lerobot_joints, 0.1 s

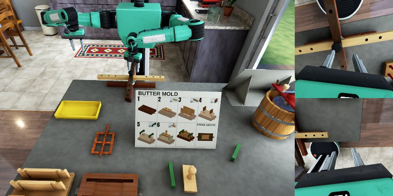R joints 106 80 -84 127 -75 105 41, 404 -385 285, 0 0 -100, 15 -99 0, 46. L joints 101 16 -101 113 97 -79 -105, 443 -28 160, 0 0 -100, 35 94 0, 54. Torso joints 586. Base. Camera 1465 60 787, -76 1 -65, -1 100 2
{"right_j1.pos": 105.9, "right_j2.pos": 80.1, "right_j3.pos": -84.1, "right_j4.pos": 127.4, "right_j5.pos": -74.6, "right_j6.pos": 105.3, "right_j7.pos": 40.8, "right_grip.pos": 42, "left_j1.pos": 101.1, "left_j2.pos": 15.8, "left_j3.pos": -100.5, "left_j4.pos": 112.8, "left_j5.pos": 96.7, "left_j6.pos": -78.7, "left_j7.pos": -105.1, "left_grip.pos": 49, "t1.pos": 586.0, "forward.pos": 0.0, "left.pos": 0.0, "turn_left.pos": 0.0}

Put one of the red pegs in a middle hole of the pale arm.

{"right_j1.pos": 105.8, "right_j2.pos": 80.1, "right_j3.pos": -84.2, "right_j4.pos": 127.3, "right_j5.pos": -74.7, "right_j6.pos": 105.2, "right_j7.pos": 40.8, "right_grip.pos": 42, "left_j1.pos": 102.5, "left_j2.pos": 22.0, "left_j3.pos": -101.2, "left_j4.pos": 111.8, "left_j5.pos": 98.1, "left_j6.pos": -79.6, "left_j7.pos": -99.6, "left_grip.pos": 49, "t1.pos": 586.5, "forward.pos": -0.1, "left.pos": 0.1, "turn_left.pos": 0.0}
